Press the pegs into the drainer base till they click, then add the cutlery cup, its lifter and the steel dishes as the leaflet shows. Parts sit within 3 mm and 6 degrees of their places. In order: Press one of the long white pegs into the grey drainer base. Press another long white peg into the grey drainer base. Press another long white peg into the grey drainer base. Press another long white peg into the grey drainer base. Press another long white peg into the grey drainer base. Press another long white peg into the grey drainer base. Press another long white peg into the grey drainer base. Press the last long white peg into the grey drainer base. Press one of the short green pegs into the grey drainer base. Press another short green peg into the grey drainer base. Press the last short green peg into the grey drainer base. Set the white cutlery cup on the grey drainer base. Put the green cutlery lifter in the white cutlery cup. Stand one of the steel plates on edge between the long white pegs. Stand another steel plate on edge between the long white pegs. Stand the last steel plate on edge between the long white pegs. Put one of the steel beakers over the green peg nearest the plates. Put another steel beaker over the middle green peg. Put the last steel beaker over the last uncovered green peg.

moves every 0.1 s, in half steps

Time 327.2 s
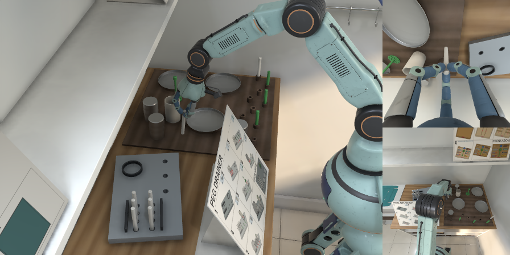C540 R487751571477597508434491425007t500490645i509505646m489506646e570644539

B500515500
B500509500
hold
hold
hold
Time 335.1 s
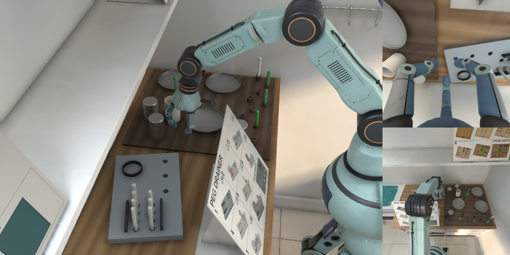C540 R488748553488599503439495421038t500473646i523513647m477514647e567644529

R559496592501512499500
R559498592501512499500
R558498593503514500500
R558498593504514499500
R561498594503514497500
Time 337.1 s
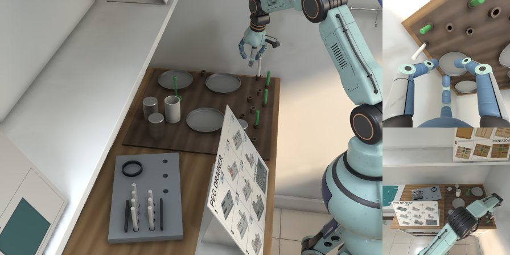C540 R553748656492599514409498459038t500473646i523513647m477514647e592652573

R555512588503512500500
R547512573503510500500
R536512557503508500500
R522514536501506499500
R510514517
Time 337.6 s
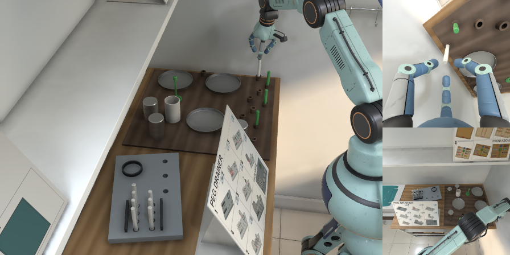C540 R563752672494599516406499466038t500473646i523513647m477514647e596663585

R504506504
hold
hold
hold
R499514501t500509500i492495500m508495500
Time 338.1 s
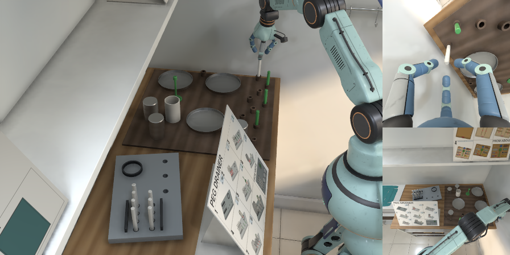C540 R564752673494598516406499466038t500474646i523513647m477514647e596663585

R499526501t500511500i489494500m510494500
R499530501t500511500i489494500m511494500
R500526500t500504500i497498499m503498499
R500524500t500508496i489494494m511494494
R500520500t500504500i496498500m504497500
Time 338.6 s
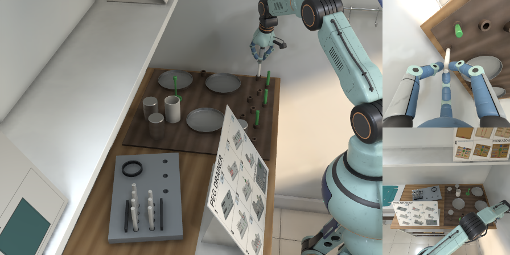C540 R563760673494599516406499466010t500487645i511506645m489507645e595666587

R500512500m502499501
Rt500504498i494497497m506497497
Rt500515490i480488484m521488484
Rt500521485i473484476m528484476
Rt500519488i476486480m525486480
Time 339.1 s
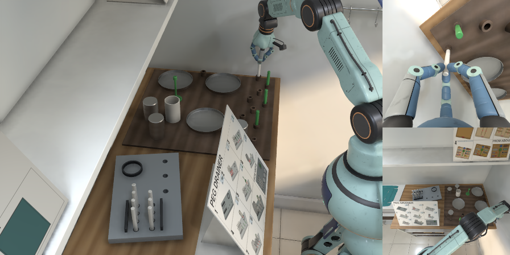C540 R563761673494599516406499466006t500489644i509505644m490505644e595667587

Rt500522486i473484476m528484476
R500500500t500523484i472483474m529484474
Ri471483474
R500496500
R500482500m530483474
R497466497
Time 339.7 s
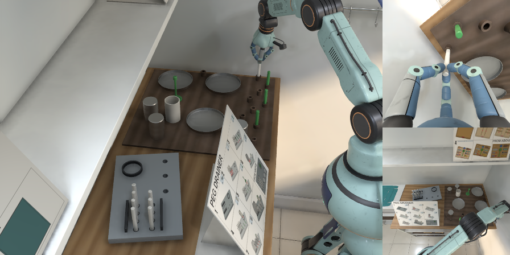C540 R563759673494599516406499466005t500489644i508505644m490506644e595666587

R490466483500496500500
R479474465500492500500
R463480444500488500500
R453484427500484500500
R447484415499482499500
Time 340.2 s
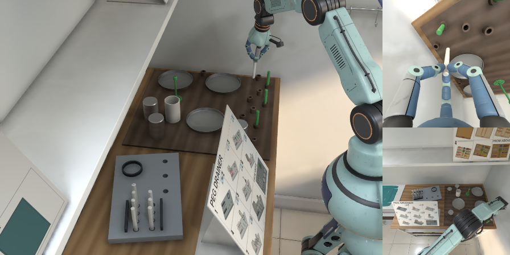C540 R556752661492598516409499458005t500489644i508505644m490506644e593656578

R442486409499482499500
R442490409499482499500
R442490409499480499500
R441490408497480500500
R442494409497480500500
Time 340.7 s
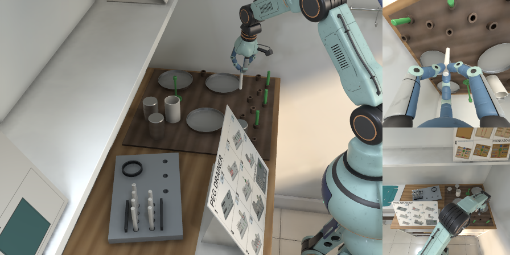C540 R540749636491599514418500443005t500489644i508505644m490506644e588646563

R444494408499480499500
R444494408499480499500
R442496407497482500500
R444498408497482500500
R442498407499480499500
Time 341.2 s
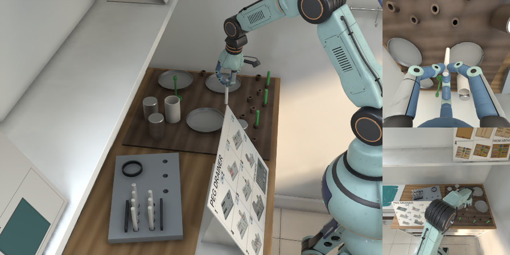C540 R524748610489599512430501429005t500489644i508505644m490506644e583641550

R442496407499480499500
R445496410499480499500
R444498405497480500500
R446500405497480500500
R448498407499480499500
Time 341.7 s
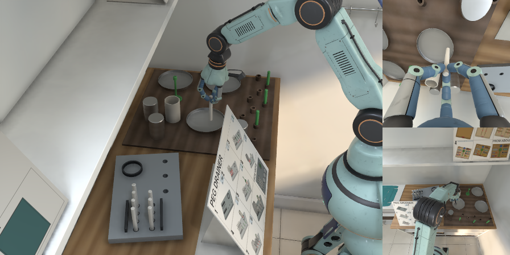C540 R509747584489599509445501417005t500489644i508505644m490506644e578639540

R446498405499480499500
R445498407497480500500t500522486m530483473
R445500404497480500500
R446500405499480499500
R448500404499480499500
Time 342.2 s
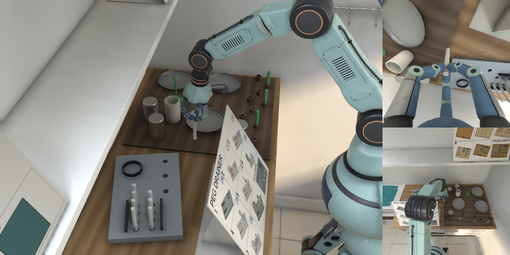C540 R494747558489599506462502408005t500489644i509505644m491506644e572641530

R448500404499480501500
R449500406499480501500
R448502404497480500500
R449504403499480499500
R449506403499480499500
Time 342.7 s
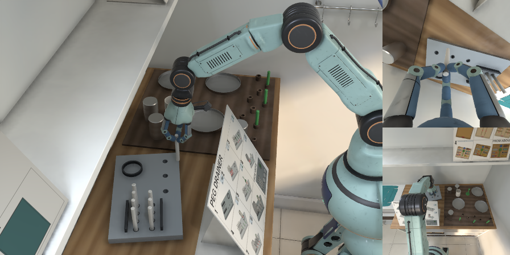C540 R480747531489599504480501402005t500489644i509505644m491506644e564646521

R451508401497480500500
R454510404497480500500
R454510404499480499500
R455514406499480499500
R459516416497482500500
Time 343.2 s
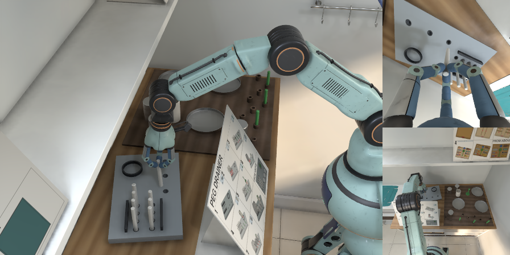C540 R467750504491600501499501400005t500489644i509505644m491506644e554657510

R469514433499486501500
R481516458499492501500
R491518481
R496512493
hold
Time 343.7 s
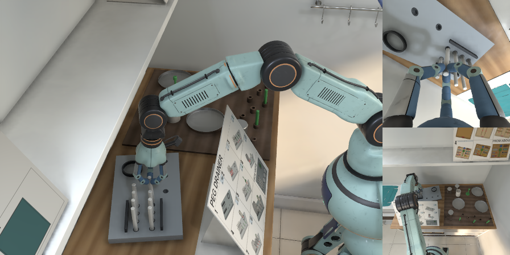C540 R462754494491600499506500400005t500489644i509505644m491506644e550663505

R500500500500498500500
hold
hold
R501508501500500503500
R501516501500500506500
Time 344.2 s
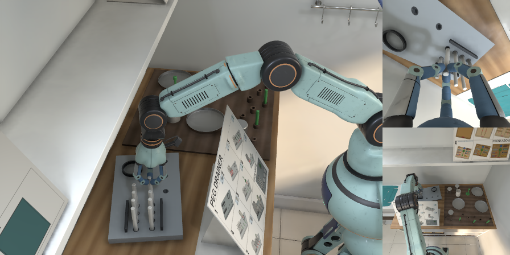C540 R462755494490599499507500400005t500489644i509505644m491506644e550663505

R501518501
R500516500
R500516500
R500512500
R500508500
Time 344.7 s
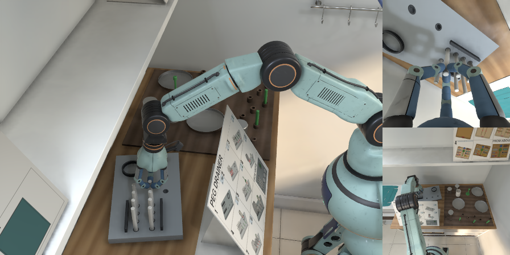C540 R462759494488599499507500400005t500489644i509505644m491506644e549664505

hold
hold
R500512500
R500520500
R500522500
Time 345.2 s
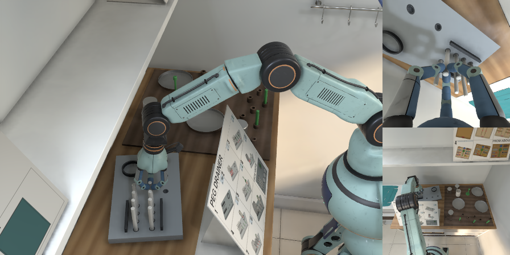C540 R462760494488599499507500400005t500489644i509505644m491506644e549664505

R500524500
R500528500
R500526500
R500528500t500523484m529483475
hold
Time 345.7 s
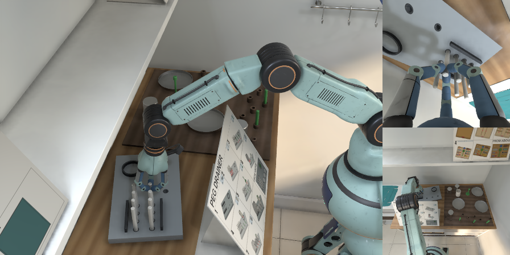C540 R462762494487599499507500400005t500489644i508505643m491506644e548665505

hold
R500518500t500512493i484491489m516491489
R500512500t500500501i500500501m501500500
R500506500t500498500i502501500m499501500
R500504500t500496500i503502500m497502500
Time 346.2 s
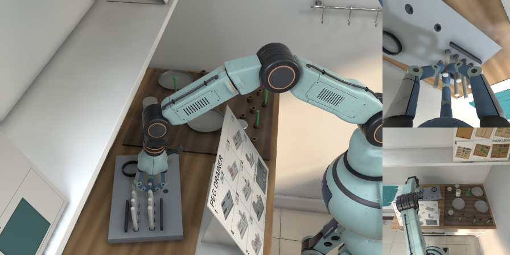C540 R462762494488599499507500400009t500487644i509506644m489507644e549665505

R500500500t500489501i511506501m491505501
R500494500t500485502i514508502m488507502
R500482500t500489502i512506502m490506502
R500468503
R506460519i502501501m498501501
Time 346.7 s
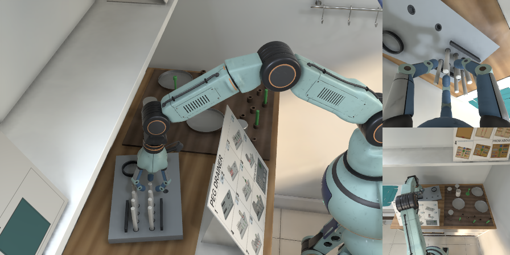C540 R462758494488599499507500400037t500473646i523513646m477513646e550663505

R515460538499500499500
R525460561497500494500
R534462580498500491500
R538466590498500491500
R544472593498500491500
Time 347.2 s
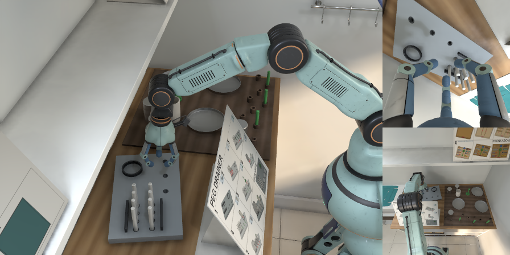C540 R470747512492600497507498400038t500473646i523513646m477514647e556654514

R548480591499500493500
R552486590499500493500
R554492589500500492500
R558496591500500492500
R561500585500500494500
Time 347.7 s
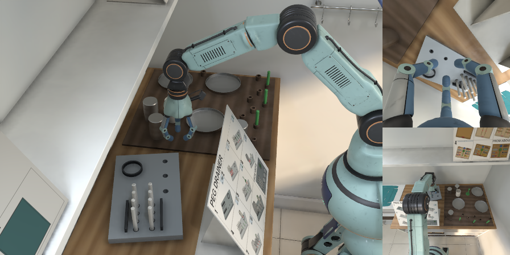C540 R484744537499600496507496400038t500473646i523513646m477514647e564647525

R565504584502500496500
R567506580502500496500
R569508575
R573510574
R576512572
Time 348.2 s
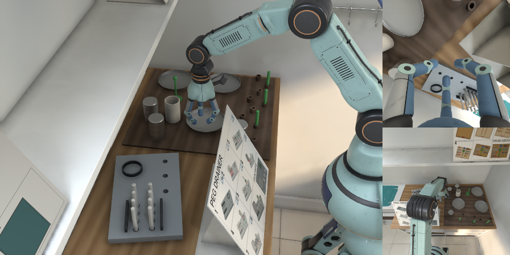C540 R503746559500600496506496400038t500473646i523514646m477514647e573641533

R580514568
R580516565503500497500
R582518561504500499500
R585518558
R588520555503500500500
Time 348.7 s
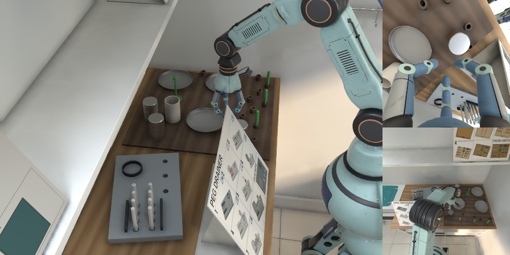C540 R526750576500600497506497400038t500473646i523514646m477514647e583636539

R589522554504500499500
R588524550504500499500
R584526548
R573526542503500500500
R561524534
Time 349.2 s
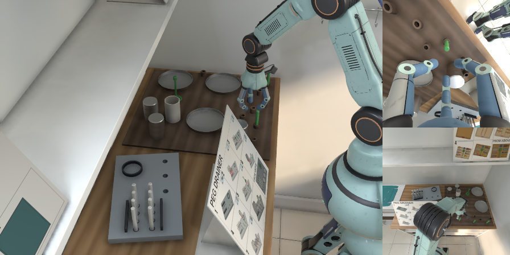C540 R549757590499600499507499400038t500473646i523514646m477514647e591634544

R539520522
R518518511
R507512505
R501502501501500499500
hold
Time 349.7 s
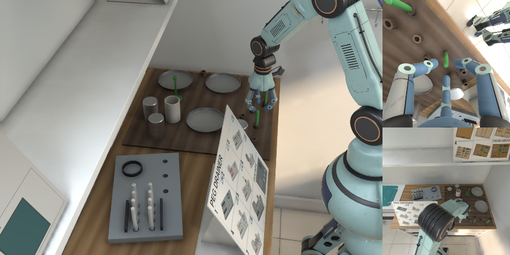C540 R554761593500600500507500400038t500473646i523514646m477514647e592635547

hold
R499512499t500505500i495497500m505497500
R496522498t500511500i490494500m510494500
R496524498i490494500m511494500
R497522500t500511501i490494500m511494500
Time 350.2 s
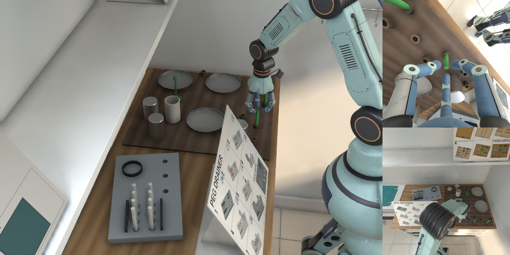C540 R554764593500600500506500400021t500482646i516509647m484509647e590636548

R500520500t500503499i495497498m505497498
R500516500t500513494i484491490m516490490
R500510500t500504499i496498498m505497498
Rt500511495i487493493m514492492
Rt500520489i477486484m524486483
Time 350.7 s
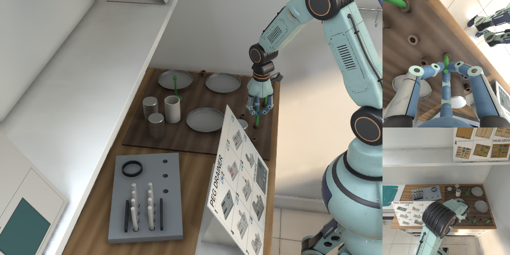C540 R554767593500600500507500400008t500488646i510506645m490506645e588638550

Rt500527482i469482473m532481472
Rt500525484i471483476m530483475
Rt500523485i473484478m528483477
Rt500522486i475484480m526484478
Rt500521487i475485481m526484480
R500500500i476485481m525484480
R500484500
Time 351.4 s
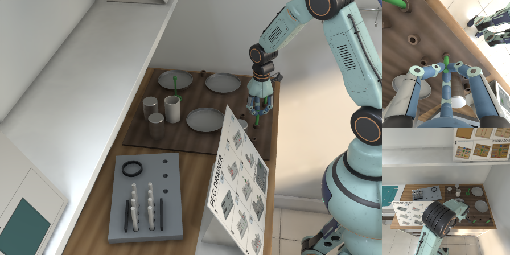C540 R554767593500600500506500400006t500488645i509506645m492506645e588638550

R497468500i476485482
R482464492t500520488m524484481
R463472483
R438478473500500500500
R420482465i477486482m524485481
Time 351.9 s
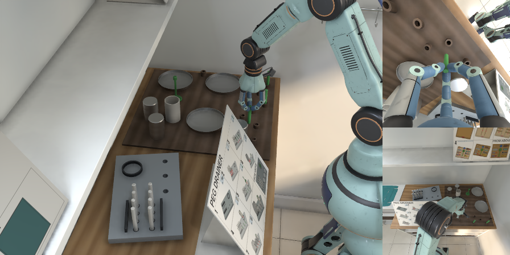C540 R544759588500600500507500400006t500488645i509505645m491505645e588635545

R409486456
R405486449
R406488445i478486483m523485482
R408490440
R411494435
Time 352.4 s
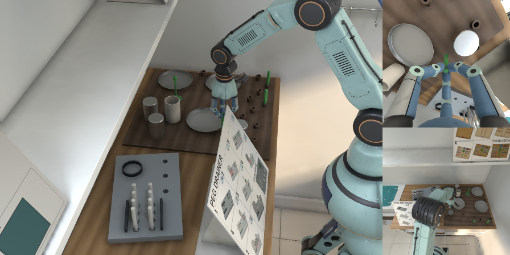C540 R518756573501600501507501400006t500488645i509505645m491505645e578639539

R416496428
R421496425
R426496421
R430498417
R435500413t500515491i482492488m519487485
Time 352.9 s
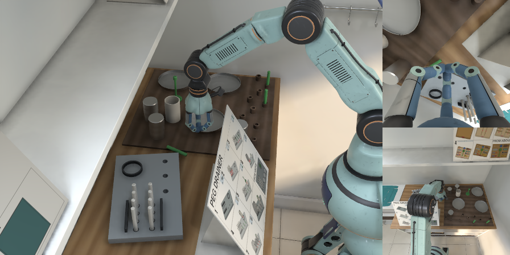C540 R497755552501600501507501400000t500492644i505500642m496504643e568645531

R438502411i483493489m518488486
R439504409t500498501i502504503m498499501
R444504408t500505497i493499497m507494495
R444506405t500512493i485494491m515489488
R448510407t500499500i501503501m500499500
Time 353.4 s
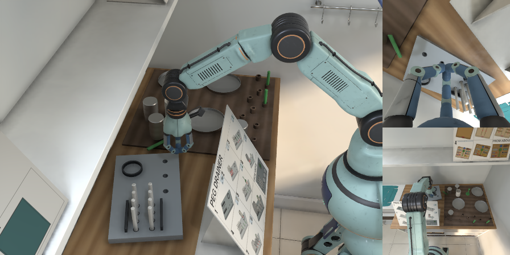C540 R481756526501600501507501400000t500491644i506501643m495503644e558652521

R450514410t500499501i501503502
R456514421t500498501
R466514436
R478518458497500503500t500506497i492497496m508495495
R490520480t500511494i486493491m514492491
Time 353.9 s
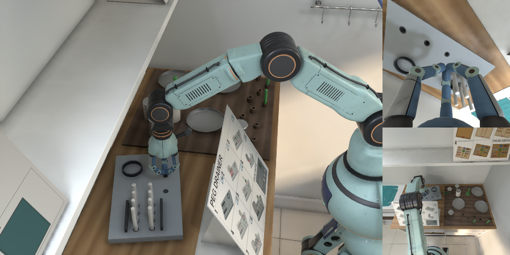C540 R472760509500600500506500400000t500491645i507503645m494503644e551661512

R496512493
Rt500497501i501502501m498501501
Rt500498501i500501500m499500500
hold
Rt500502499i496498498m504498498
Rt500507497i490496495m510495495
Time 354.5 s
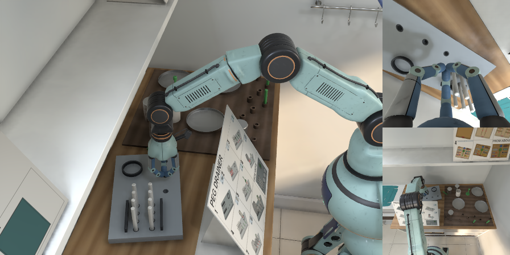C540 R472761508500600500506500400000t500490645i507503644m494503645e550662512

R500492506500498500500t500505498i493497496m507497496
R497478514500494500500t500497500i501502499m498502499
R490474536500488500500t500490502i510507502m490507502
R483480564500478500500t500488502i512508502m487508502
R479490587501472499500m490506503
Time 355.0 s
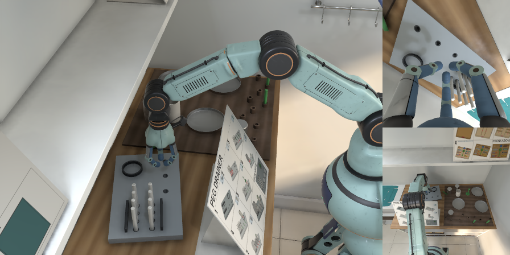C540 R469756519500600500519500402020t500481646i515509646m485509646e550662516

R477496599501468499500i505503501
R475500604500466500500t500499500m498501500
R474502605500466500500
R474504605501466501500
R474506602501466501500
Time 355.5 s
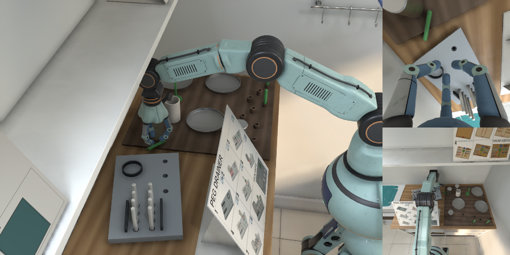C540 R462756547500600499549500413026t500479647i518510646m482510646e545673529

R476508592503470500500
R479508581503474500500
R483506559500480500500
R490504539500488500500
R495502521501494501500
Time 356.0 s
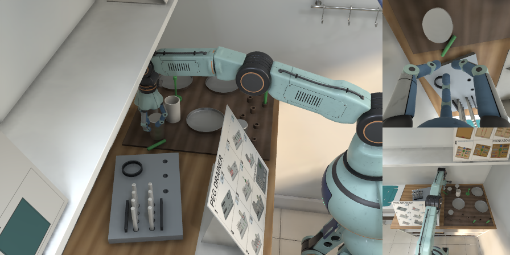C540 R458758564500600500565500424026t500479647i518510646m482510646e541691539

R498500507
hold
hold
R500504500t500499500i502501500m499501500
R502518496503502500500t500498500m498501500
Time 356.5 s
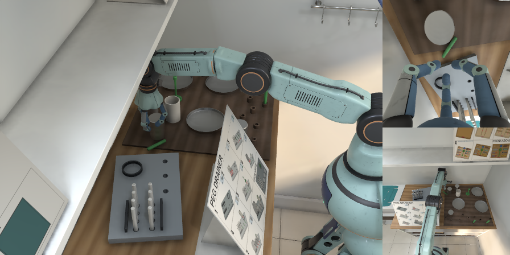C540 R458759565500600500565500424027t500479647i519511646m481511646e541691540

R505536493507504502500
R506548492508504503500
R506554495508504503500t500499500
R503552497504504502500
R500546500
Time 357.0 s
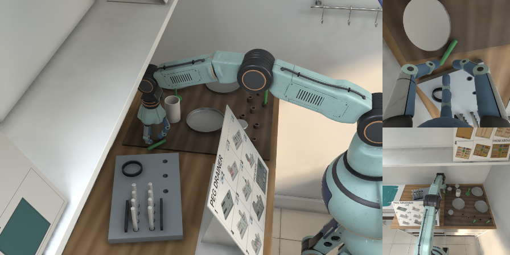C540 R459772563498600506562506422030t500477647i520511646m480511646e541688537

R499534501
R500524503
R501514501
hold
hold
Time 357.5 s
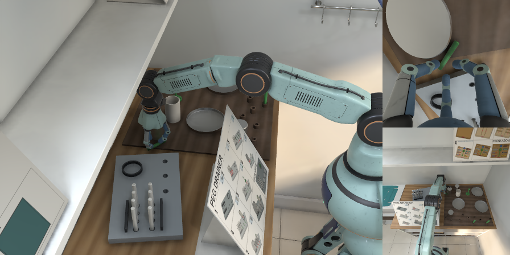C540 R459777564498600506562506422030t500476647i520511646m480511646e540691538

R500508500
R499516501
R499518501
R500516503
R500514503
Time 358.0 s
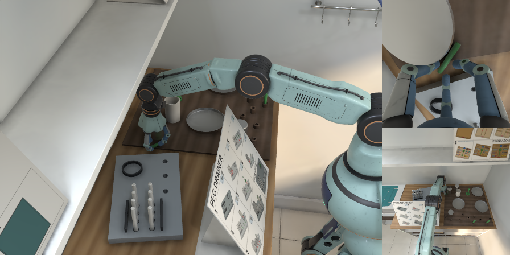C540 R458781564498600506562506422030t500476647i520511646m480511646e540693538

R500512500
R500510500
R500508500
hold
hold
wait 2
